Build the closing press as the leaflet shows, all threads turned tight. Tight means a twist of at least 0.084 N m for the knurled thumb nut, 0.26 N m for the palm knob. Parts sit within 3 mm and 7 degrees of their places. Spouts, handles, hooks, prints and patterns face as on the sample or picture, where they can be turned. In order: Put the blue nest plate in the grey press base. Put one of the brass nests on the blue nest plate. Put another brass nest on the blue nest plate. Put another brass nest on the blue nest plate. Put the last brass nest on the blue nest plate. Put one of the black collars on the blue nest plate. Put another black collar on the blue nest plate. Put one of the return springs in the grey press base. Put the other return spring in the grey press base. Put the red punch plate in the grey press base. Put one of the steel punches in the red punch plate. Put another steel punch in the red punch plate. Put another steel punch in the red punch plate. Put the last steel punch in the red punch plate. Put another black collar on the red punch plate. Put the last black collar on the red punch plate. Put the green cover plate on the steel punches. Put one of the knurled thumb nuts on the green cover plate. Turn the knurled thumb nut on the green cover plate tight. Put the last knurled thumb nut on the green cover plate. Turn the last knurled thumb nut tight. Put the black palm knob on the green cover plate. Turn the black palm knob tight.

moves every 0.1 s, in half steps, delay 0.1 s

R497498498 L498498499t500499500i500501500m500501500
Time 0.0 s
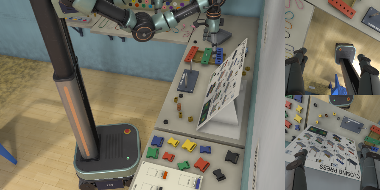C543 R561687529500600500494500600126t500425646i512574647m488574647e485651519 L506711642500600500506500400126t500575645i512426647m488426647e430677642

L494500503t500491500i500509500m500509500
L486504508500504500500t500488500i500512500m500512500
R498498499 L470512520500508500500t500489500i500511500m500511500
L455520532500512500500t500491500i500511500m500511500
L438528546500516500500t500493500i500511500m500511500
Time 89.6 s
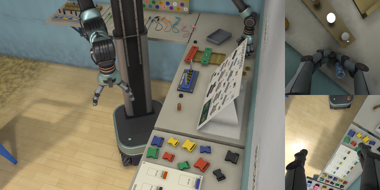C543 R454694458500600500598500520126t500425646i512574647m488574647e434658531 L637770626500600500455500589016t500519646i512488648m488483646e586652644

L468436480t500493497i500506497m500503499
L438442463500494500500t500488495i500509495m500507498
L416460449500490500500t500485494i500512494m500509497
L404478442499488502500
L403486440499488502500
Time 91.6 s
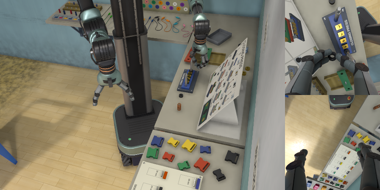C543 R454694458500600500598500520126t500425646i512574647m488574647e434658531 L555745571500600500428500569012t500517645i512490647m488484646e552674650

L432450446500490500500
L446458457500492500500
L459466463
L476486477500498500500
L486500488
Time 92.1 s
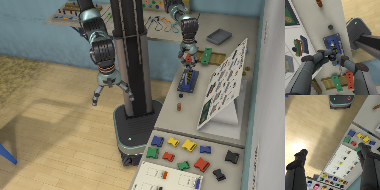C543 R454694458500600500598500520126t500425646i512574647m488574647e434658531 L539734558500600500423500563012t500517645i512490647m488484646e525684636

L496506495
hold
hold
hold
hold
hold
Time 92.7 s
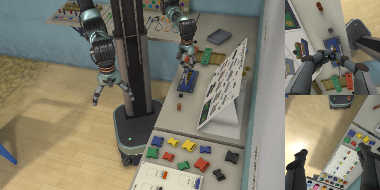C543 R454694458500600500598500520126t500425646i512574647m488574647e434658531 L538734556500600500422500563012t500517645i512490647m488484646e521685633

L500500504
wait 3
L499498502
hold
Li500506498m500507497
hold
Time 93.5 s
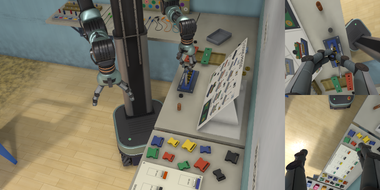C543 R454694458500600500598500520126t500425646i512574647m488574647e434658531 L538734556500600500422500563012t500517645i512490647m488484646e521685634

hold
L498506499
L499516497
L499526497
L500530500
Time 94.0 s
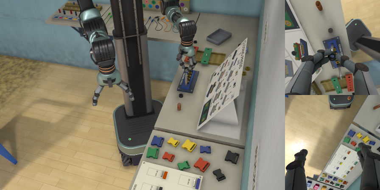C543 R454694458500600500598500520126t500425646i512574647m488574647e434658531 L538737556500600500422500563012t500517645i512490647m488484646e521685633

L499528502
L499530502
L499536502
L499546502
L499560502
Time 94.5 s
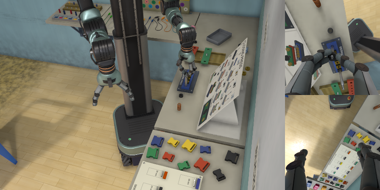C543 R454694458500600500598500520126t500425646i512574647m488574647e434658531 L538746555500600500422500563012t500517645i512490647m488484646e521685633

L499570502
L499566502t500491497i500508497m500508497
L499556502t500490497m500509497
L499536502t500489496i500510496m500510496
L499522502t500492498i500507498m500507498
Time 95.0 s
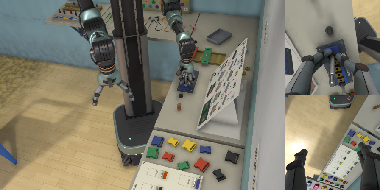C543 R454694458500600500598500520126t500425646i512574647m488574647e434658531 L538762555500600500422500563012t500517645i512490647m488484645e522685632

L499510502t500492497
Li500506498
Lt500490496
Lt500491497
Lt500493498i500505498m500505498
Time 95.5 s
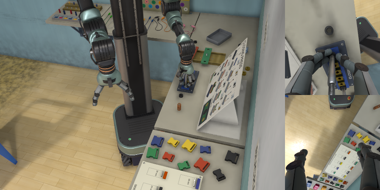C543 R454694458500600500598500520126t500425646i512574647m488574647e434658531 L538764555500600500422500563012t500517645i512491647m488484646e522685631

Lt500498499i500502499m500502499
L499498502t500501500i500499500m500499500
Lt500502500i500498500m500498500
L499496502t500503500i500497500m500497500
L499484502t500504500i500496500m500496500
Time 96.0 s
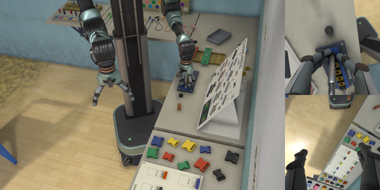C543 R454694458500600500598500520126t500425646i512574647m488574647e434658531 L538764555500600500422500563016t500519646i512489647m488483646e522685631

L499468502t500510500i500482500m500488501
L499440502t500508500i500485500m500491501
L503418504i500488499m500494501
L517408510500496500500
L534414521500490500500
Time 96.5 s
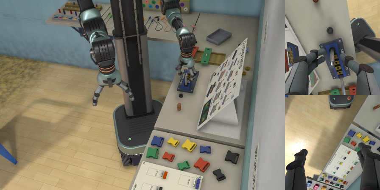C543 R454694458500600500598500520126t500425646i512574647m488574647e434658531 L538751556500600500422500563038t500528646i512473647m488473647e522685633

L560448536502488501500
L578482545502488501500
L576506544500488500500
L560510536500490500500
L539510524500492500500
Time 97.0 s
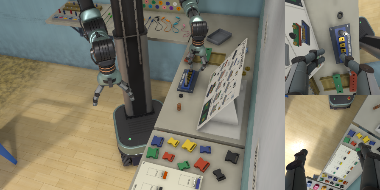C543 R454694458500600500598500520126t500425646i512574647m488574647e434658531 L554743565500600500416500554039t500529646i512472647m488473647e546679643

L520510513
L506506506
hold
hold
hold
B502500504
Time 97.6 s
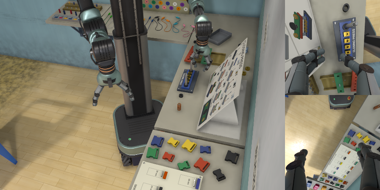C543 R454694458500600500598500520126t500425646i512574647m488574647e434658531 L559744567500600500415500552039t500529646i512472647m488473647e555675646

B506500516
B513499533
B520498549
L501500498 B526498561
B529498568
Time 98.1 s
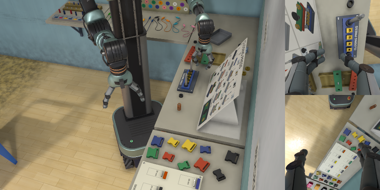C543 R468694453500600500596500528126t500425646i512574647m488574647e442658524 L563744571500600500411500545039t500529646i512472647m488473647e553675648

B530499571
B528499568
B524499559
B519498548
B512499530
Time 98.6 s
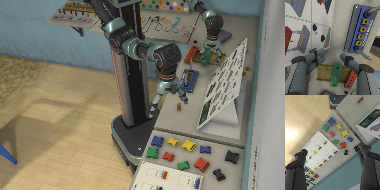C543 R511694443500600500587500550126t500425646i512574647m488574647e468658507 L575745580500600500403500522039t500529646i512472647m488473647e546675655

B505500514
hold
hold
hold
hold
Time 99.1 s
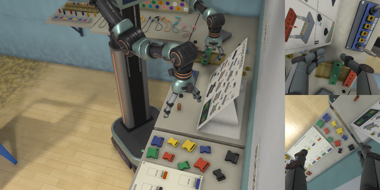C543 R521694444500600500584500555126t500425646i512574647m488574647e475659505 L577744584500600500401500517039t500529646i512472647m488473647e545675656

hold
hold
hold
hold
hold
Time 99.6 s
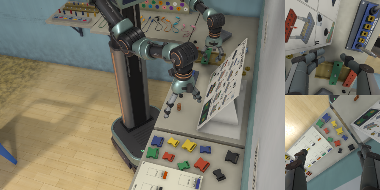C543 R521694443500600500584500555126t500425646i512574647m488574647e475658504 L577744584500600500401500517039t500529646i512472647m488473647e545675656

hold
L507498508
L519498520500498500500
L540504536500496500500
L559512551500494500500
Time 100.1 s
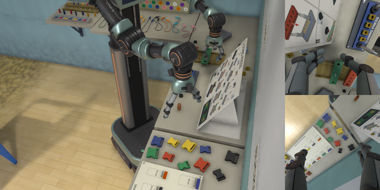C543 R521694443500600500584500555126t500425646i512574647m488574647e475658504 L579744585500600500401500517039t500529646i512472647m488473647e548673658

L578522557500492500500
L589528554500490500500
L595532539498490499500
L596534521499492497500
L578534486501492498500
